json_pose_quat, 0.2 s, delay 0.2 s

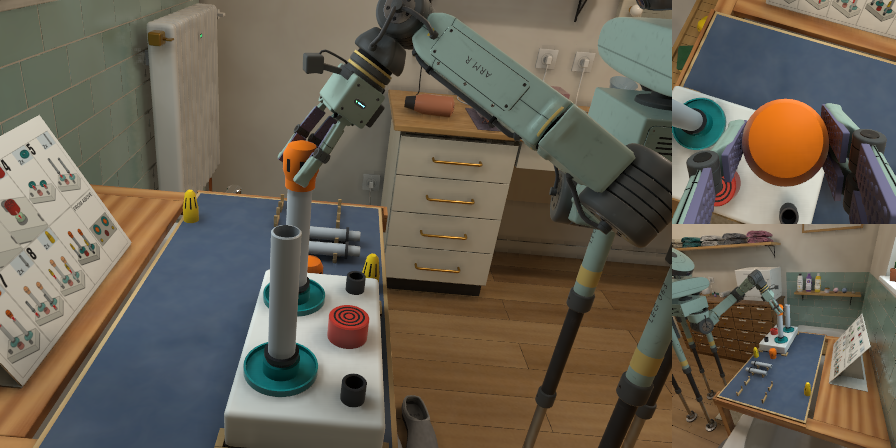R 729 183 310, 52 16 -84, 30 -95 0, 54. Base. Camera 671 929 603, 0 -89 -46, -100 -4 8
{"arm": {"position": [0.729, 0.183, 0.310], "rotation": [0.041, -0.948, -0.145, -0.282], "gripper": 0.054}, "base": [0.000, 0.000, 0.000]}

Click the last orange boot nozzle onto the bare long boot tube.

{"arm": {"position": [0.729, 0.182, 0.311], "rotation": [0.041, -0.948, -0.145, -0.281], "gripper": 0.070}}
